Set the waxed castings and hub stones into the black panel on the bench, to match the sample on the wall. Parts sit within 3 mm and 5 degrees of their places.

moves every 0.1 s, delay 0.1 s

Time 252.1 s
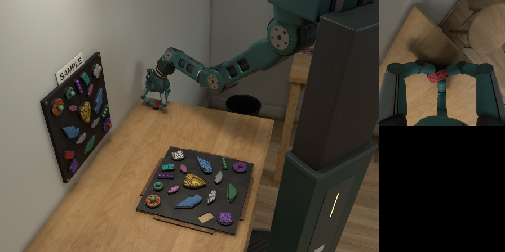C537 R471724581500600500600500493026t500477636i517510635m482511636e531659529

R500483500500499500500
R501472496500494500500
R502466490501488500500
R503472482503474501500m505496496
R502484477505462503500i497498498m506495495
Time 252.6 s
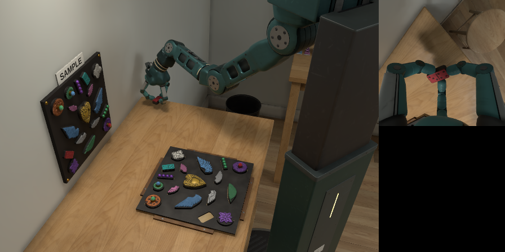C537 R471714579499600501600501501026t500477636i517510635m482511636e532661528

R496492481510457505500t500505497i496497498m507494495
R488493490516458507500i496497498m507494495
R480493498522461509500i496497498m507494495
R476492504526464510500i496497498m507494495
R476492501528465509500i496497498m507494495
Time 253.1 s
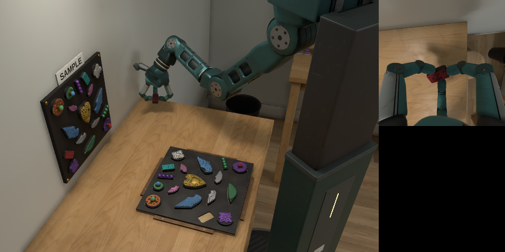C537 R467708573483597520576500565026t500477636i516509635m482511636e533664524

R478493494528465506500i496497498m507494495
R482495485528464502500i496497498m507493495
R485496477528463499500i496497498m507493495
R487497469527463496500i497497498m507493495
R489497462526463493500i497497498m507493494
